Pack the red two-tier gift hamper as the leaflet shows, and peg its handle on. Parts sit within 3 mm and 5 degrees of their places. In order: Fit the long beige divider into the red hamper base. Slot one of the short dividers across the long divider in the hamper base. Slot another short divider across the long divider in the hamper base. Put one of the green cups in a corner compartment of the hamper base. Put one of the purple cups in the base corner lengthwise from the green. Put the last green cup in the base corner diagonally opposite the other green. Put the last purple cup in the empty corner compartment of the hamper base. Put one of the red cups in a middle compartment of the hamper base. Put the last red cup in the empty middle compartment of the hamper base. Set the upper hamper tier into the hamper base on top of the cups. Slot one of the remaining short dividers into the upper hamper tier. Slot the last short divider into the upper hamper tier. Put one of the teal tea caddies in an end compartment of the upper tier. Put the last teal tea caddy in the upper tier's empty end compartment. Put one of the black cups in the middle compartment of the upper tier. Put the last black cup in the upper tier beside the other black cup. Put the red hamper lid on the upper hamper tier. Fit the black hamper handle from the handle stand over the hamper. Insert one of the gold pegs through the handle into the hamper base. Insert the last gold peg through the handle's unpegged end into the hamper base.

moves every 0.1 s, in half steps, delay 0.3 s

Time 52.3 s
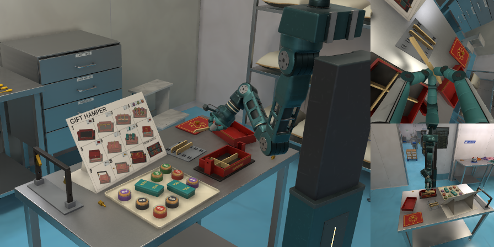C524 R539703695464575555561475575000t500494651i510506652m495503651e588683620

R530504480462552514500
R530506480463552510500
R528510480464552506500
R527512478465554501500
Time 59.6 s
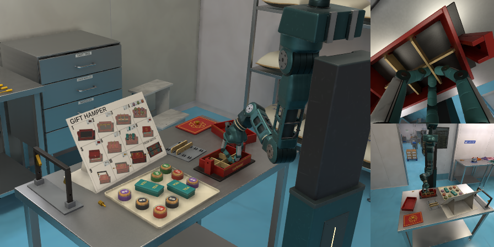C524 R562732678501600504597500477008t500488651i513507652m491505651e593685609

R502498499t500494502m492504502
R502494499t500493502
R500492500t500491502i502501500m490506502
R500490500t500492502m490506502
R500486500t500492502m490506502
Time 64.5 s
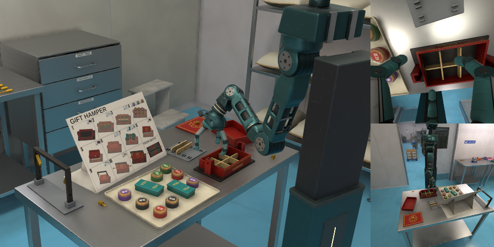C524 R538714671501600500599499513108t500434653i552530653m448530653e584682620

R461498494500482500500t500509499i490494491m510494491
R462498496500482500500t500509499i490494487m510494487
R462500496500482500500t500509499i496497493m504497493
R462502496498480501500t500512493i496498493m504498493
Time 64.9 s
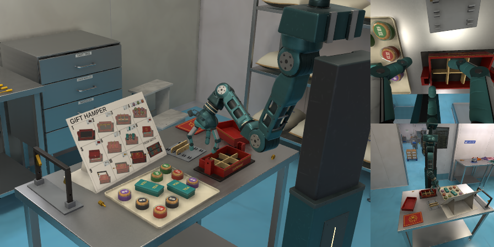C524 R528713669500600499596500528079t500445653i538522651m462522651e580681624

R460504496500480500500t500512490
R462506496500482500500t500510489i498499497
R461508494500482500500t500504494
R461510494500484500500t500503496
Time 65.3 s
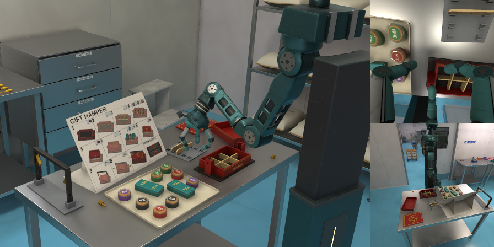C524 R520713668501600499591500542057t500459649i530517640m470517640e574679627

R463512493500484500500t500502500i497499499m503499499
R465512493501486502500t500504501i492496497m507496497
R464514491501488502500t500500499i501500500m500500501
R466514489500490500500m498501501
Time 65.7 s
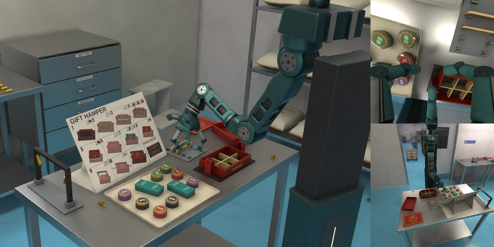C524 R512715667501600499585499552051t500465640i529517638m471517638e569676630

R466514489500490500500t500499498
R466516489501490502500i502501501
R466518489501492502500t500500499
R466516489501492502500
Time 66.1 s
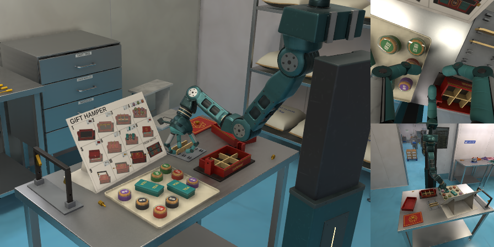C524 R503718665501600499579499561048t500467639i528516637m473516638e564674631

R468516488501492502500
R470520487500492500500
R470520489501492502500
R477520492
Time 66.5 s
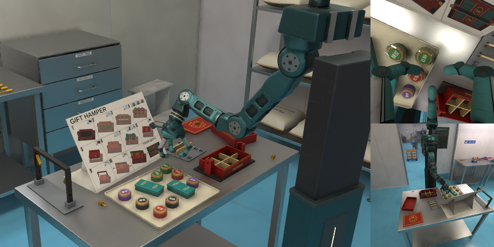C524 R495722663501600500575500566050t500467638i529517638m472516638e559671632

R488520495500498500500
R496518499
R500514500
R502508499
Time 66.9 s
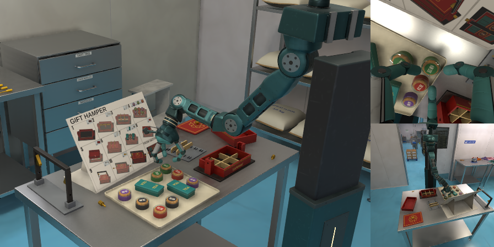C524 R490727660500600500572500570050t500467638i529517638m472516638e555669632

hold
hold
hold
hold
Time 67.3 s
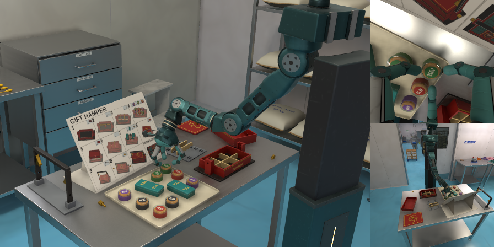C524 R490729660500600500572500570050t500467638i529517638m472516638e554668632

R499510498
R499520498
R499520498
R500512500
R500506500
hold
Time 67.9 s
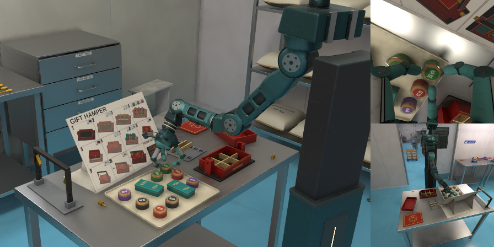C524 R490731660500600500572500570050t500467638i529517638m472516638e554668632

hold
Rt500503499i498499499m502499499
Rt500508499i493496499m507496499
Rt500511499i490494499m510494499
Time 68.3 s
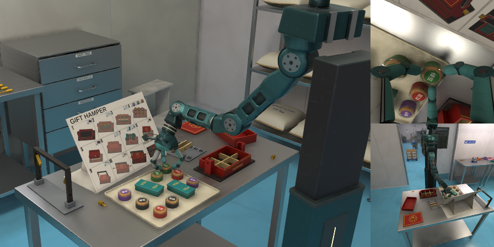C524 R490733660500600500572500570050t500467638i529517638m472516638e554668632

Rt500498501i494497500m499501500
Rt500499499i500500498m504498497
Rt500501497i498499496m506497495
Rt500502498i499499497
Rt500504498i497498498m506497498
